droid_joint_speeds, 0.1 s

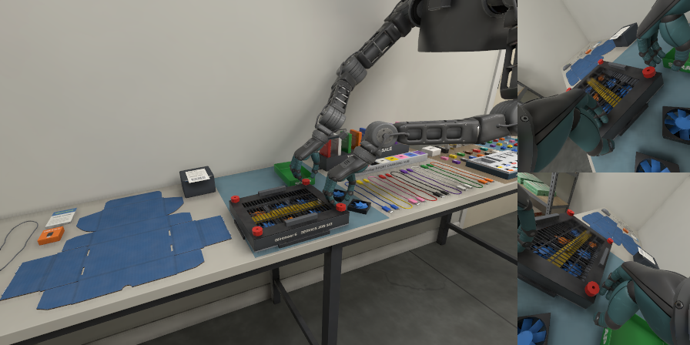R joints 47 5 -84 61 15 -53 68, 567 49 865, 0 -1 -100, 99 16 0, 32, tips 14 23 124, 21 71 125, 4 70 125, -13 71 121. L joints 0 15 -12 94 6 -54 14, 516 233 865, 0 0 -100, -100 2 0, 32, tips 15 -23 125, 21 -70 126, 4 -70 125, -12 -70 122. Torso joints 534. Base. Camera 840 982 1292, -10 -92 -38, -99 13 -6

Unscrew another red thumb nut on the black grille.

[-0.07, -0.53, 0.01, -0.44, -0.14, -0.05, 0.09, 0.67, 0.000, 0.000, 0.000, 0.000, 0.000, 0.000, 0.000, 0.000, 0.000, 0.000, 0.000, 0.000, -0.12, 0.34, 0.21, -0.02, 0.45, 0.13, -0.23, 0.67, -0.027, 0.000, 0.001, 0.000, 0.000, 0.000, 0.000, 0.000, 0.000, 0.000, 0.000, 0.000, 0.000, 0.001, -0.002, -0.02]
